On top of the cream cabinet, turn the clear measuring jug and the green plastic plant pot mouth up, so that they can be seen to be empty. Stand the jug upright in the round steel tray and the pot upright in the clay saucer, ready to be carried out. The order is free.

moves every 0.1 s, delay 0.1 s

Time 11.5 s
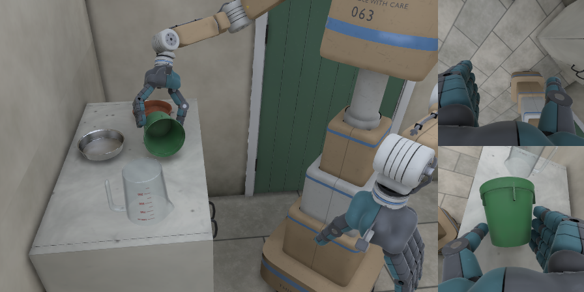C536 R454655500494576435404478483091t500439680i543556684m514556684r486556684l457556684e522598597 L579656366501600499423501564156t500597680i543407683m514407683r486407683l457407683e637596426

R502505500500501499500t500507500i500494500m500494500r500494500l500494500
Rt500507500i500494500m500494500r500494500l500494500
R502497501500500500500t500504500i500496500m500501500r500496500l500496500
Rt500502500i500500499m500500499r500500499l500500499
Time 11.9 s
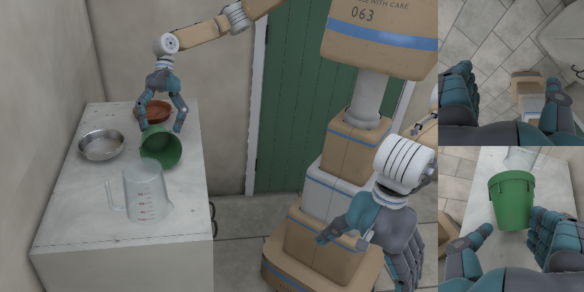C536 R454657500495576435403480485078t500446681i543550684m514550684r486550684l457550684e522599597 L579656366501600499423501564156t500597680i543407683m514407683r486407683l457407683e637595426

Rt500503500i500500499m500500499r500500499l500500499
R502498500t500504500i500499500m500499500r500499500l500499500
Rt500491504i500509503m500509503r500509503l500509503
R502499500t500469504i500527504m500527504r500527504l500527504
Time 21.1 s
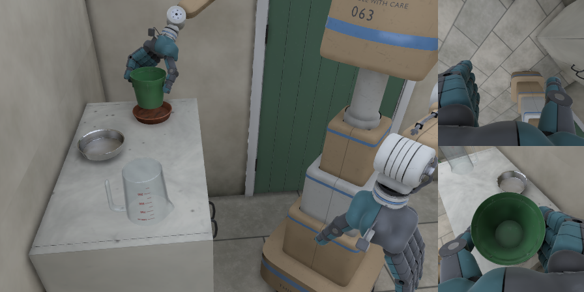C536 R439645552463567435413499549120t500420680i543566683m514566683r486566683l457566683e528563632 L579656366501600499423501564156t500597680i543407683m514407683r486407683l457407683e636595425

hold
R503499501
R503497501500500500500
hold
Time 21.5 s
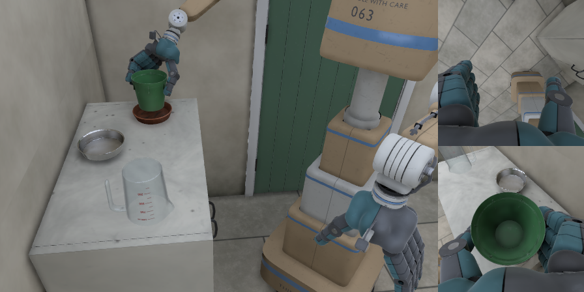C536 R440647552463567435413500549120t500420680i543566683m514566683r486566683l457566683e529565632 L578656366501600499423501564156t500597680i543407683m514407683r486407683l457407683e636595425

R502497501
R501500501
R500504501502500499500
R500507501
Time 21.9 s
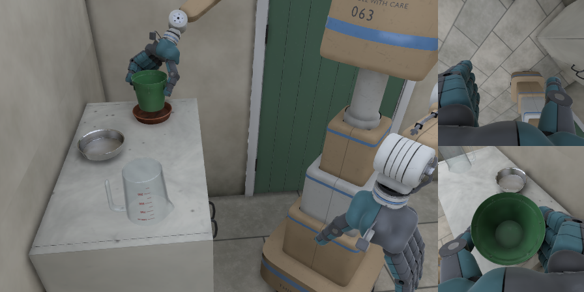C536 R439649552464568436413500549120t500420680i543566683m514566683r486566683l457566683e529567631 L579656366501600499423501564156t500597680i543407683m514407683r486407683l457407683e637595426

R501509501502500499500
R501510501502500499500
R502509500
R502507500
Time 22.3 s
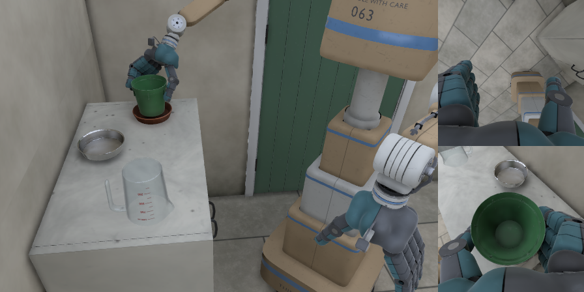C536 R439654552465570437413500549120t500420680i543566683m514566683r486566683l457566683e529571630 L579656366501600499423501564156t500597680i543407683m514407683r486407683l457407683e637595426

R502505501
R502503501
hold
R502498501
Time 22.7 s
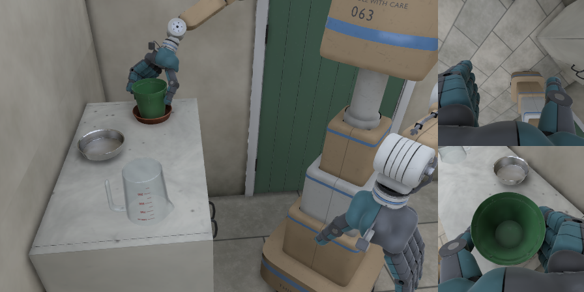C536 R439657552465570437413500549120t500420680i543566683m514566683r486566683l457566683e530575628 L579656366501600499423501564156t500597680i543407683m514407683r486407683l457407683e637595426

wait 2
R502499500t500505501i500497500m500497500r500497500l500497500
R502500500t500499500i500499500m500499500r500499500l500499500
Ri500501500m500501500r500501500l500501500
R502499501t500499500i500502500m500502500r500502500l500502500
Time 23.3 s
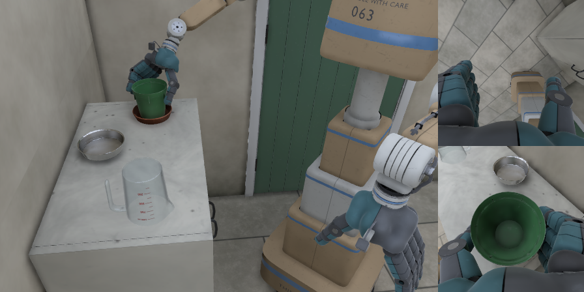C536 R439657552465570437413500549121t500419679i543566683m514566683r486566683l457566683e530576628 L579656366501600499423501564156t500597680i543407683m514407683r486407683l457407683e637595426

Rt500498500i500503500m500503500r500503500l500503500
R501498501t500497500i500503500m500503500r500503500l500503500
R501497501t500492501i500512500m500514500r500512500l500512500
R502495501t500487500i500515500m500511500r500515500l500515500
R504490504t500490502i500520500m500518500r500520500l500520500
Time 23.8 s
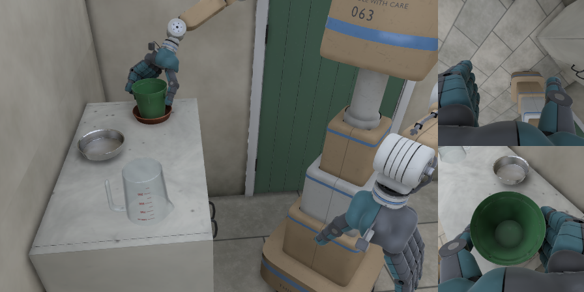C536 R439657552465570438413500549135t500414679i543574683m514575683r486574683l457574683e530576628 L579656366501600499423501564156t500597680i543407683m514407683r486407683l457407683e636595426

R506483507500499501500i500510501m500516500r500510501l500510501
R508473504500497502500
R508466496499495504500t500498500i500505500r500505500l500505500
R504468479499492506500
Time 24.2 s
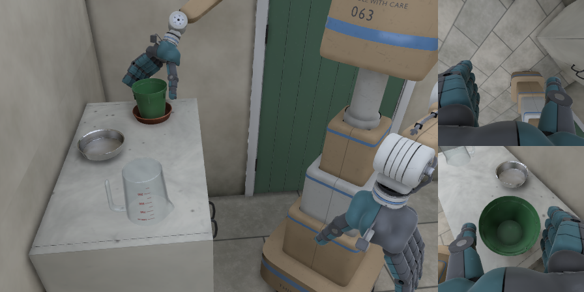C536 R441647553465568436411497546156t500405681i543590684m514590684r486590684l457590684e529563632 L579656366501600499423501564156t500597680i543407683m514407683r486407683l457407683e637595425

R500474464499489508500
R497479455499489509500
R497484453499490508500
R500488453499492508500
